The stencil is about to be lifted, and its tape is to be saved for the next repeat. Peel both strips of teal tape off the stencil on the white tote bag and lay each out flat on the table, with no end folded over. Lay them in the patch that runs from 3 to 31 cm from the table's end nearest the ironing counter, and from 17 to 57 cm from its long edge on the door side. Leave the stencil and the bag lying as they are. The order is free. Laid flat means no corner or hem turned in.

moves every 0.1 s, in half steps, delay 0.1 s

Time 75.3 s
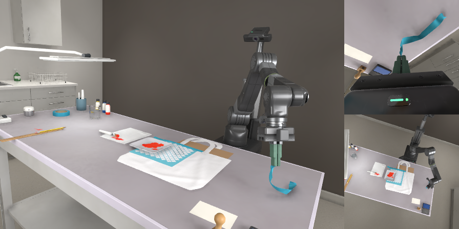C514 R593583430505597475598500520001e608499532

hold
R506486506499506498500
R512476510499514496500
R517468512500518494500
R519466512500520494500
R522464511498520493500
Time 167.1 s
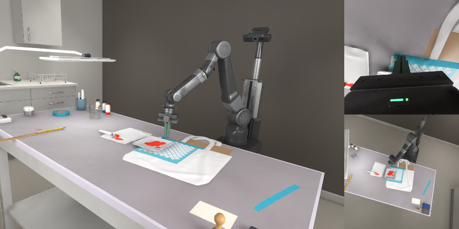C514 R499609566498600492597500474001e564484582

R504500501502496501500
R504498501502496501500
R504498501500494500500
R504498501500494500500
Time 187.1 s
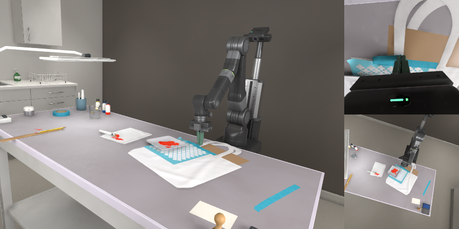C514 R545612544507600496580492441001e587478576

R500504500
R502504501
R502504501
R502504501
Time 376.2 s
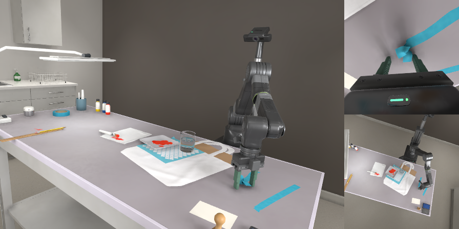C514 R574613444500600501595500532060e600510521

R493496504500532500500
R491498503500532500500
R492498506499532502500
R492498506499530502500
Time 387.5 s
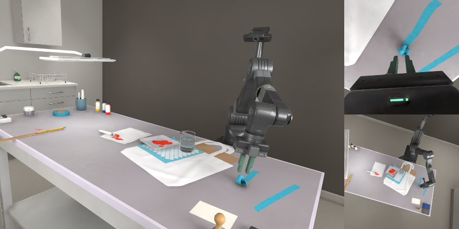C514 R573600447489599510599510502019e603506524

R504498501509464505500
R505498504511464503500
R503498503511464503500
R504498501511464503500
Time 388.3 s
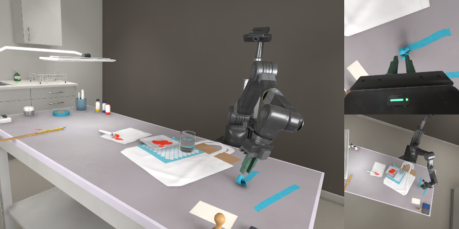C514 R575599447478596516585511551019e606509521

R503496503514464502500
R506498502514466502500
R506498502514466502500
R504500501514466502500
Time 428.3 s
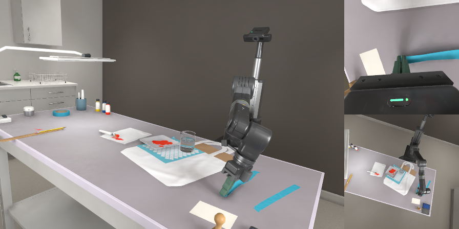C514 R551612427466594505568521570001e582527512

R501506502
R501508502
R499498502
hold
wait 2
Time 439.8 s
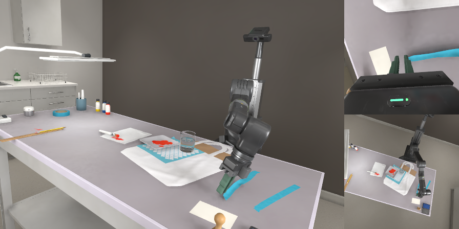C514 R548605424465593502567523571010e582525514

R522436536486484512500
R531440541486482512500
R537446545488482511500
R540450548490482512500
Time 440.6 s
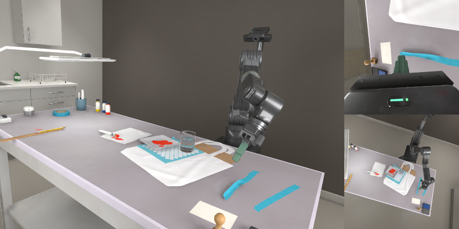C514 R563582440452584474541547578000e596492542

R533464537492484506500
R518478522494490505500
R505492510498498501500
hold
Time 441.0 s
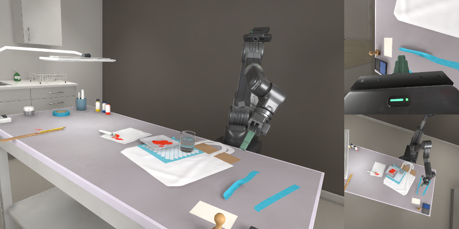C514 R569576446451580465531553579000e599486550

hold
hold
R499496502499498502500
R499496498498494506500
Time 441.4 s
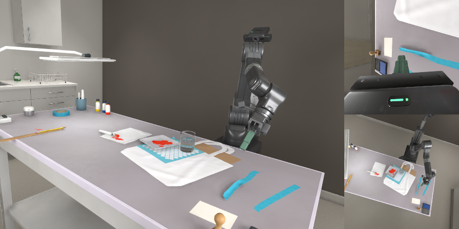C514 R569577446452580466531553579000e599487550

R498494493499486510500
R497492489501478517500
R498488485501472523500
R501486477501464530500
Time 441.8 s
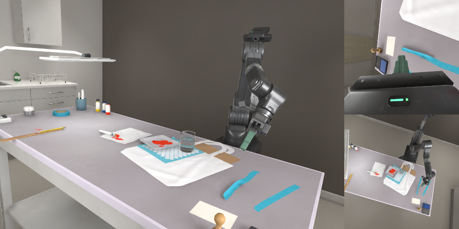C514 R568576444448576460516555582000e600486550

R506482473502458536500
R512478468502450542500
R521474465504442547500
R533474462507436554500
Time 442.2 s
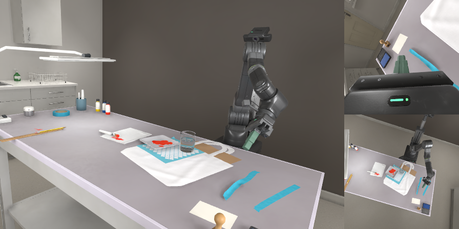C514 R570572437446562443473551582000e602486551

R547476462507432561500
R563478465507426565500
R581482468511420568500
R593488476511414572500
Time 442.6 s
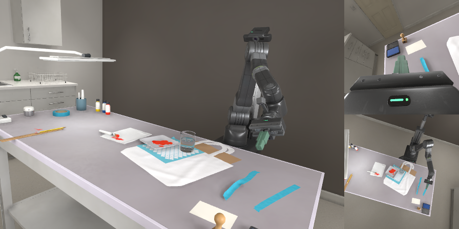C514 R581567428458544421418520554000e606485551

R598498486510408576500
R592508499508406576500
R585522515507406573500
R579534535510404572500
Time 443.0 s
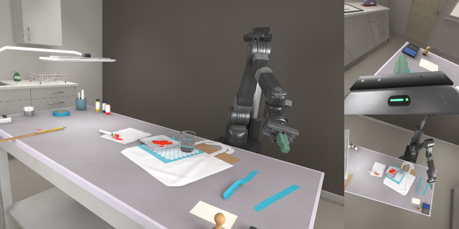C514 R599568425490538408404471499000e607485552

R573540549508400576500
R558534551502398584500
R535524542492402588500
R516518536486406586500
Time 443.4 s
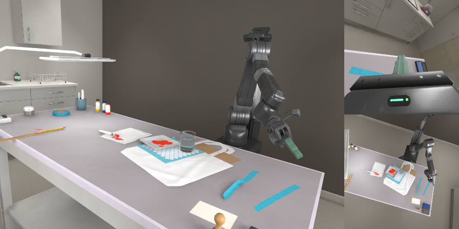C514 R616576434533552421471426439000e607485552

R504518537488408582500
R492520541489410578500
R480518544490410574500
R469518547494412569500
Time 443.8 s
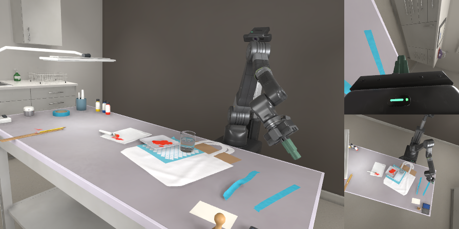C514 R617580441543568441548427451000e606486551

R459514546497416564500
R453510544500420556500
R448504541503424551500
R444498539506430548500
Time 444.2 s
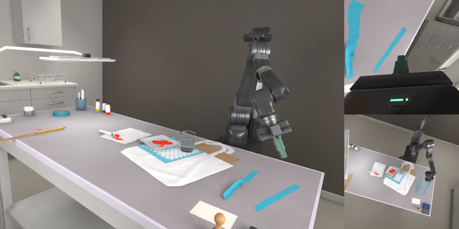C514 R607584451534589468594466506000e606486549

R445494536508436542500
R448490534510442536500
R451488529512450531500
R456486526511458526500
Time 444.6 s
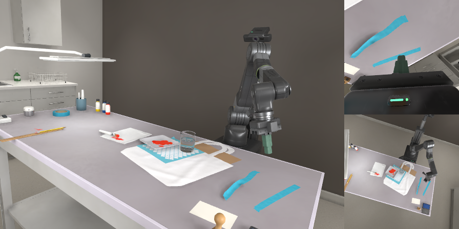C514 R596583459516598487587492548000e606487549

R462486522510464522500
R467486519509470517500
R474488515509478513500
R482490511505484510500
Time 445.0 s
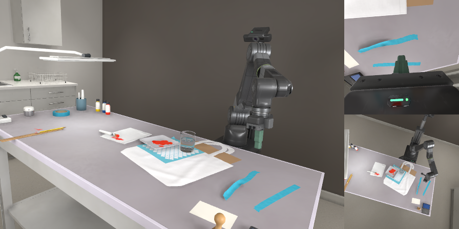C514 R588580463504600498573499568000e606487548

R489494507503490505500
R496496505501496502500
R499498504
hold
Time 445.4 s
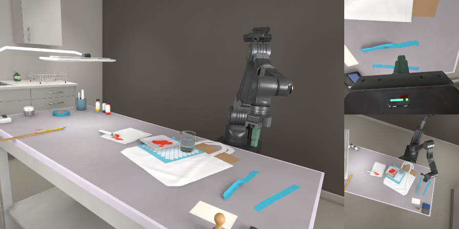C514 R586579464500600500569500573000e607487548

hold
R499524502
R498552501
R496578501500498500500
R496588499
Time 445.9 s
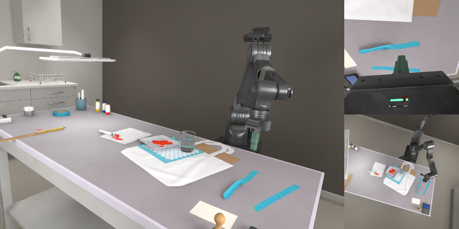C514 R586587464500600500569500573000e606489544

R496592501498496499500
R496584501
R496564501
R498546501499500502500
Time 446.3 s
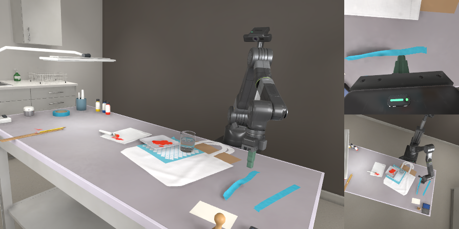C514 R585606463500600500567500574000e605495536

R499534502
R501528502
R499516504
R499504504
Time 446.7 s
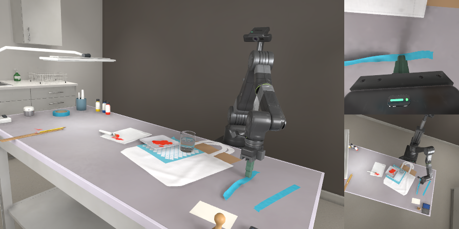C514 R585613463499600500567500574000e605497533

hold
hold
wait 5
R499500502
R495500496
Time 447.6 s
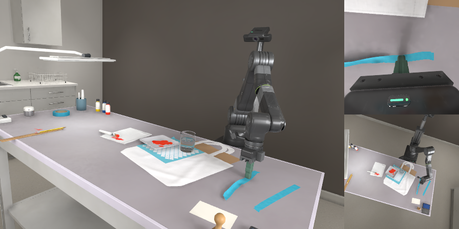C514 R585614463499600500567500574000e605497533

R488498490
R485498487
R486500490
R486500490
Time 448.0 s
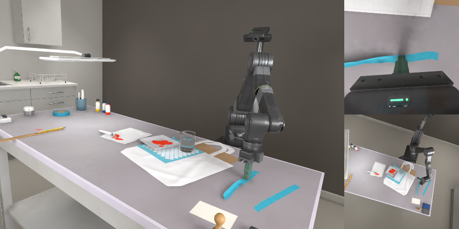C514 R582614460500600500567500574000e604499531

R487500488
R488500486
R487500488
R483500487
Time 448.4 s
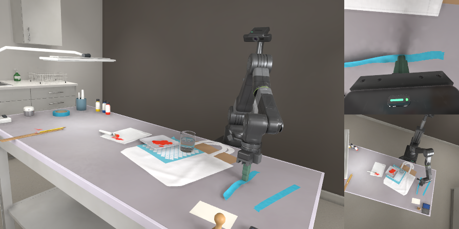C514 R579614457500600500567500574000e603501529

R481500486
R481500486
R483500487
R483500487
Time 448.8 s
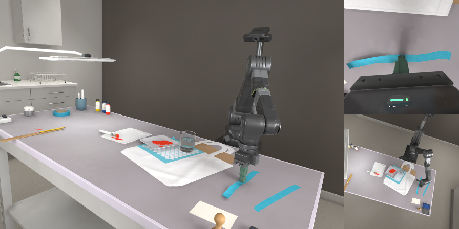C514 R576614454500600500567500574000e601503527

R482500484
R482500484
R481500486
R483500487
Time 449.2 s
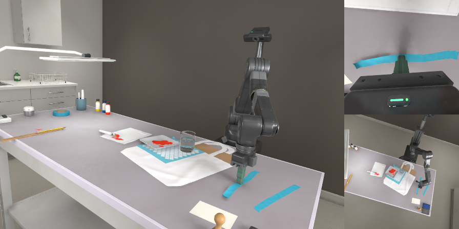C514 R572614451500600500567500574000e599506525

R484500485
R484500483
R484500485
R484500485
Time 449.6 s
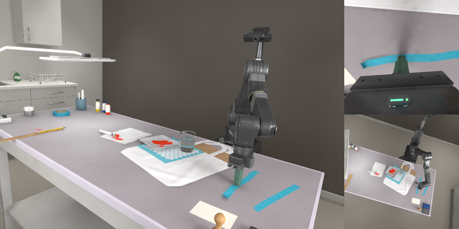C514 R569614447500600500567500574000e597509522

R484500485
R484500485
R484500485
R490500491
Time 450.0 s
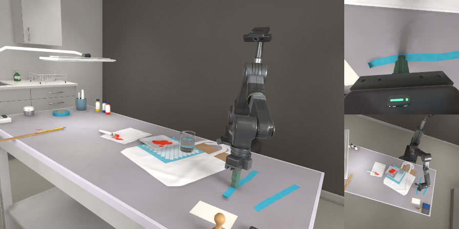C514 R566614444500600500567500574000e596511521

hold
hold
R499500502
R495500494
R490500486
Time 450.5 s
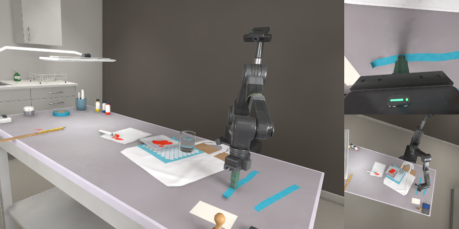C514 R565614443500600500567500574000e595512520

R486500483
R486500483
R486500483
R485500481
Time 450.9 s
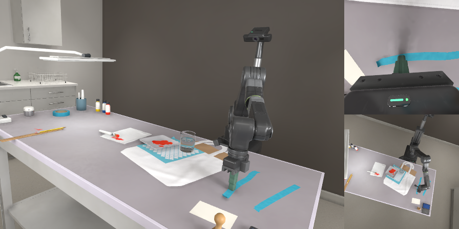C514 R562614438500600500567500574000e593517517

R486500483
R486500483
R487500481
R487500481
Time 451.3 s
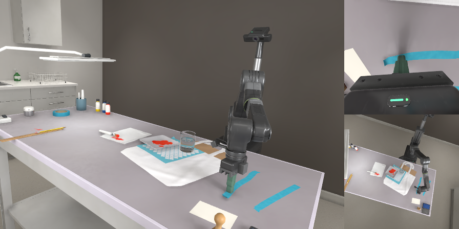C514 R559614434500600500567500574000e591521514

R487500481
R488500486
R492500491
hold
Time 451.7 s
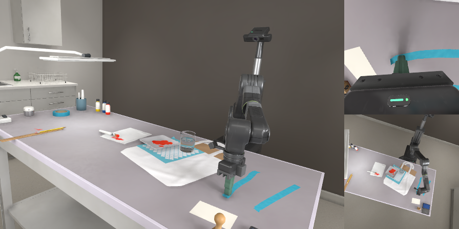C514 R556614431500600500567500574000e590525512

hold
R499500502
hold
R497500497
R492500493
R490500491
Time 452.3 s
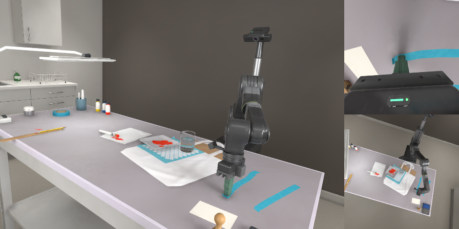C514 R555614430500600500567500574000e590526511

R490500491
R489500488
R488500490
R490500491
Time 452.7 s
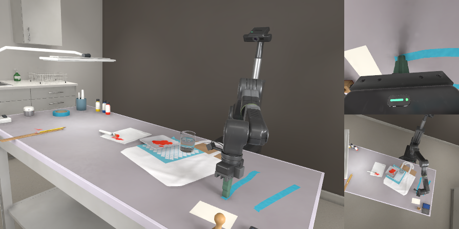C514 R554614427500600500567500574000e589530509

R490500491
R492500491
R490500491
R491500489
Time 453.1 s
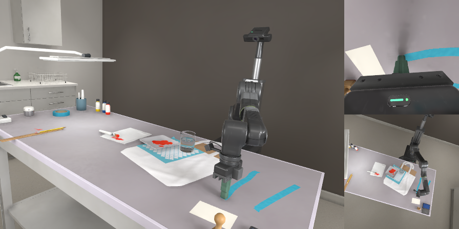C514 R552614425500600500567500574000e588533508

R491500489
R490500491
R492500491
R495500496
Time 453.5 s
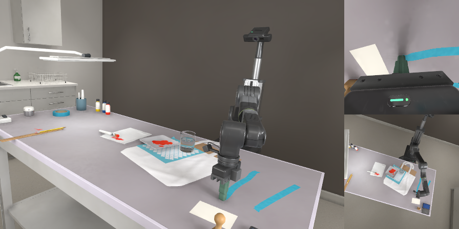C514 R550614422500600500567500574000e586537506

R498500499
hold
hold
R499480502
R501462504
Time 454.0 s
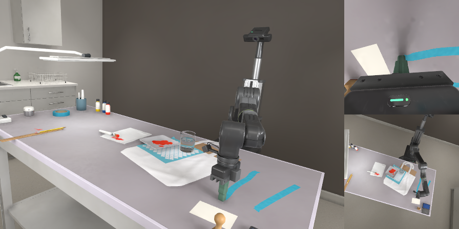C514 R550614422500600500567500574000e586538506

R506450514
R510450528
R516446544
R519444560
